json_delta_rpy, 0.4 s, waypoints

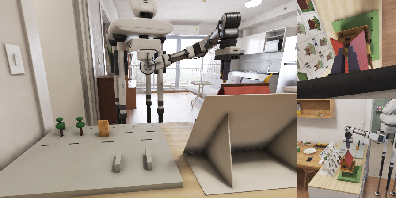R 694 197 287, 0 0 -100, -96 27 0, 8. Base. Camera 1195 -348 344, -91 34 -23, 35 94 -1

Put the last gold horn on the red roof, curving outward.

{"arm": {"position": {"x": 0.1, "y": -0.4, "z": -10.7}, "rotation": {"roll": 0.3, "pitch": 0.0, "yaw": 0.2}, "grip": 0.00}, "base": {"forward": 0.0, "left": 0.2, "turn_left": 0.0}}
